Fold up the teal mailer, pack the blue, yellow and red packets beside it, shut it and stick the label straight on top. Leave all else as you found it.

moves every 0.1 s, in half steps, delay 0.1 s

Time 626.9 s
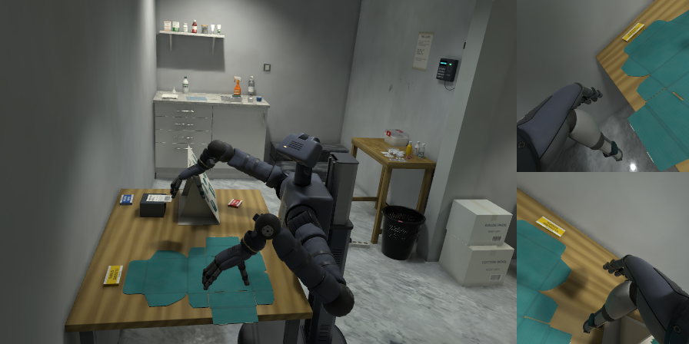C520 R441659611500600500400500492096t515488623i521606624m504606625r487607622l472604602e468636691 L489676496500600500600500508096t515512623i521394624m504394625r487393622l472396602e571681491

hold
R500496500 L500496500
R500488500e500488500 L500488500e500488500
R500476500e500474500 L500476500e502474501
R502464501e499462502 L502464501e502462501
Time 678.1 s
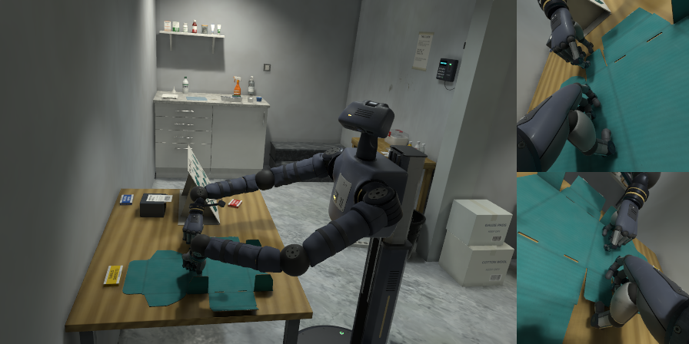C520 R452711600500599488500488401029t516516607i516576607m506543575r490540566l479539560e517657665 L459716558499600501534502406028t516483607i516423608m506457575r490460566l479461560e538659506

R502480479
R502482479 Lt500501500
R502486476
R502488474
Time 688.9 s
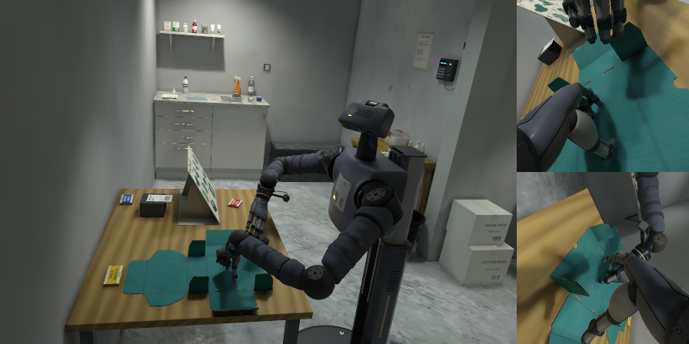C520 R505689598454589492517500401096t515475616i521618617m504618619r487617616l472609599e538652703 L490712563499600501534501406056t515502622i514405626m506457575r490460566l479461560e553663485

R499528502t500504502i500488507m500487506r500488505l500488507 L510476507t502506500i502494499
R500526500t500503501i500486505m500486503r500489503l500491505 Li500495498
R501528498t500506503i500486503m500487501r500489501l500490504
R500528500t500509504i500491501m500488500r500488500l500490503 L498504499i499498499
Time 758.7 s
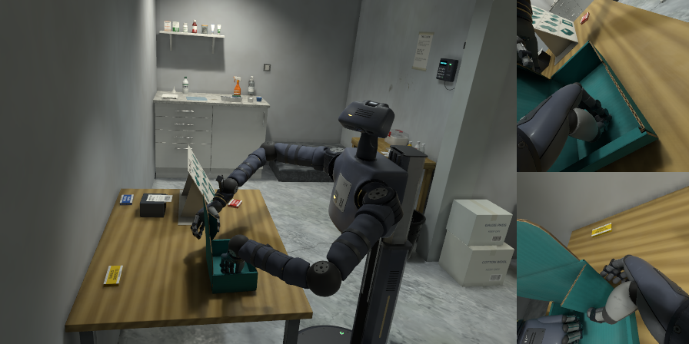C520 R464682585519550415405530496063t516508625i521585625m504586626r488586621l473588609e521630691 L494712554499600501520501402000t512459621i522453624m503451624r487449622l472447609e555655478

R469504579t499499500
R475502548t498499500
R489502517
Lt500499499
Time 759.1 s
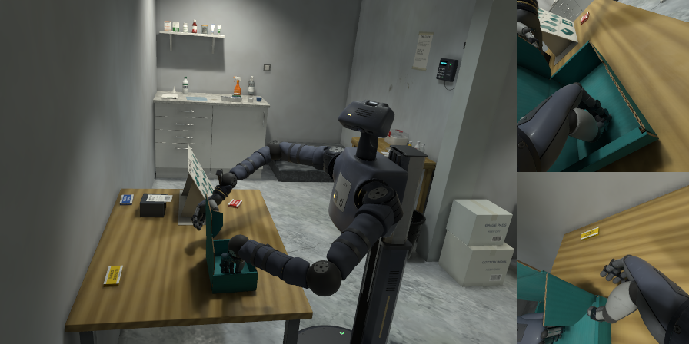C520 R461683601519550415405530496062t516509625i521585625m504586626r488586621l473588609e528632699 L494712554500600501520501402000t512459621i522454624m503451624r487449622l472447609e555655478

hold
hold
Li500498501
Le509522505
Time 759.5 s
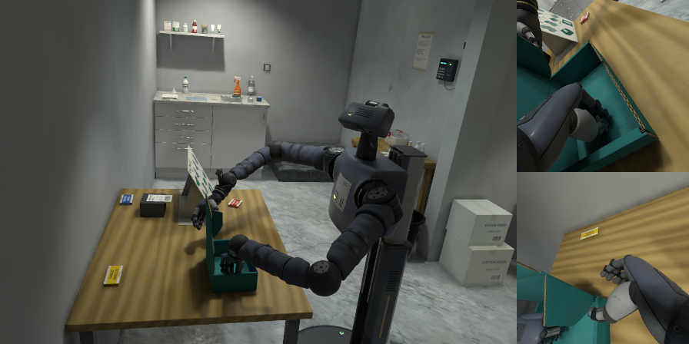C520 R461682601519550415405529496062t515509625i521585625m504586626r488586621l473588609e528632700 L494712554500600501520501402000t512460621i522454624m503451624r487449622l472447609e555655478

Le513538509
Le516544513
Le517544516
Le515538515
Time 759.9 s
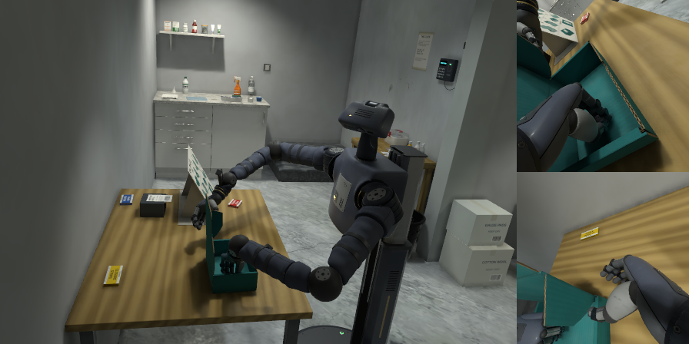C520 R461682601519550415405529496062t515509625i521585625m504586626r488586621l473588609e528632700 L494712554500600501520501402000t512460621i521453625m503451624r487449622l472447609e557660479

Lm500498502
Lt500498500
hold
hold
R517498502510490507500t500497500i500502500m500502500r500502500l500502500 L503474490498498499500m499498502
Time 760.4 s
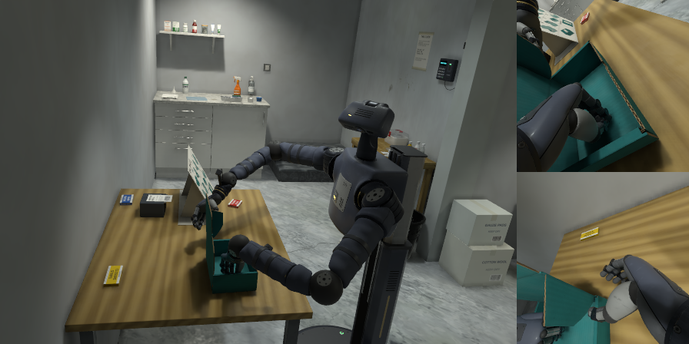C520 R461682601519550415405529496062t515509625i521585625m504586626r488586621l473588609e528632700 L494712554500600501520501402000t511460621i521453624m504451624r487449622l472447609e558664481

R538494505517480516500 L502426488498496499500t500504501i501494502m499493503r500495500l499495502
R549488506521476520500 L499388493500496500500t499519502i501482503m498484502r499481501l498484503
R553488508521476520500e514476516 L504388497503498499500t500532502i501469502m499470502r499470501l499473501
R553490508522476518500e514472516 L501420485514494499500t501530501i500469500m500470500r501477500l501474499
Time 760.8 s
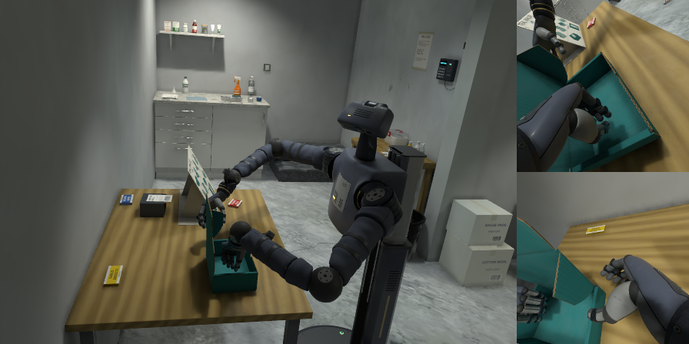C520 R469681602523562425403520486066t515506625i521587625m504587626r488588621l473588609e530629702 L495696553500600500522500402013t511469623i522443628m502440627r487438623l471437611e557659478

R551492507520476518500 L498456470529488497500t502518500i499479497m502481498l501482498
R550492504522474518500 L498474461536484496500t502507500r501492498l501491498
R551488502521474520500 L498476458537484499500r500494499
R552488505519476519500 L498476461537484499500t501500500
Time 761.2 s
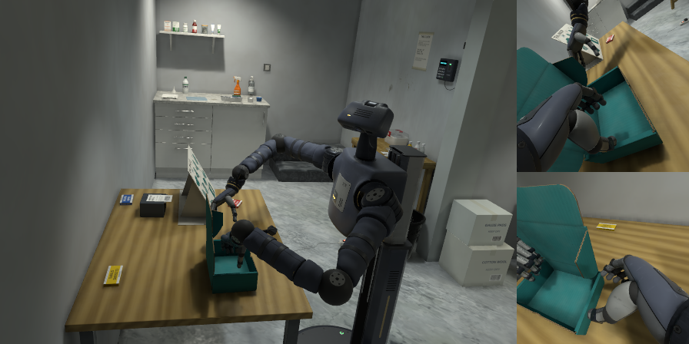C520 R480680604526576441405509471066t515506625i521587625m504587626r488588621l473588610e534625706 L494685547500598521530520407061t513492624i522416626m503416626r488418622l472414609e563657473

R553492508520476518500 L499478463535486498500
R551492507522476518500 L499478463535486498500
R550494500522476518500 L498478461538484497500t501499501
R544500478525480518500 L500478462538484497500i499500500
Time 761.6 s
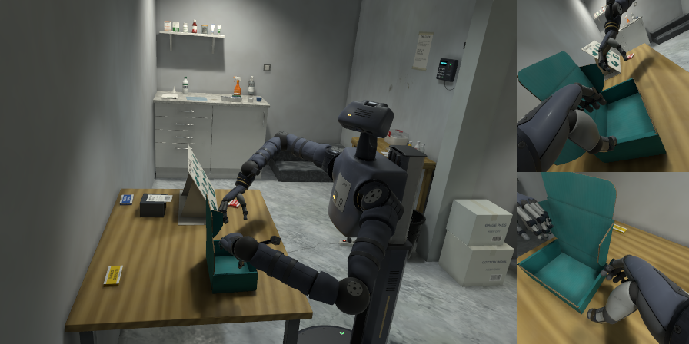C520 R490678606523588457410502456066t515506625i521587625m504587626r488588621l473588610e537622709 L494680540497589546540543419062t514492624i522416626m503415626r487415622l472414609e573660469

R535510455527486517500e457482461 L500478462535484498500t501499501
R526516434529492518500e433482430 L499480463535486498500
R520520420531496519500 L497480462537486499500
R520522416531498519500 L495480468537484499500
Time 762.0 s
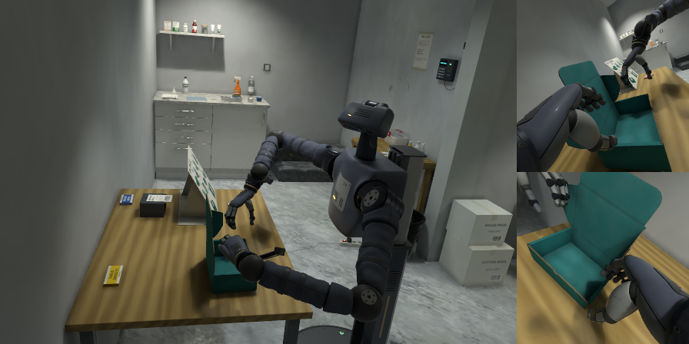C520 R497681597514597478415500448066t515506625i521587625m504587626r488588621l473588610e529619701 L494674533492574567549561438061t515491625i521416626m503415626r487415622l472414609e582664467

R517522416530500520500 L491478475536484496500
R503522422526506516500e440496375 L483476484536486496500e511526513
R484524428518514509500e455500385 L477476492537486499500
R460528435509526505500e467512396 L474478498537486499500e499548536
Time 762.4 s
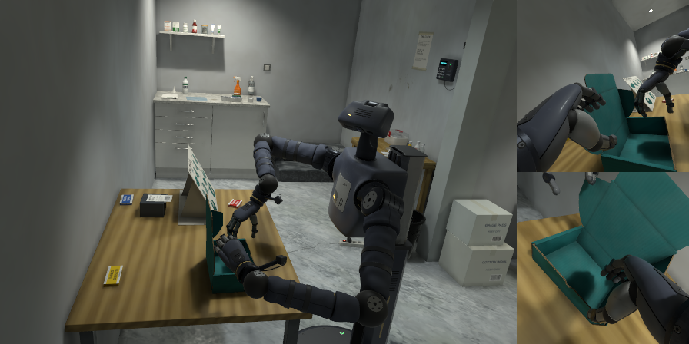C520 R498686580502600498413500450066t515506625i521587625m504587626r488588621l473588610e514618676 L491668528484554583556574463061t515491625i521416626m503415626r487415622l472414609e587670469

R447534442504532502500e477524411 L471476498535484498500e498552546
R458560464499524502500e487540439 L472476501535484498500e496554554
R480588487499514502500 L472476501537484499500e494554558
R493598501500508500500 L472476501537484499500e493554564
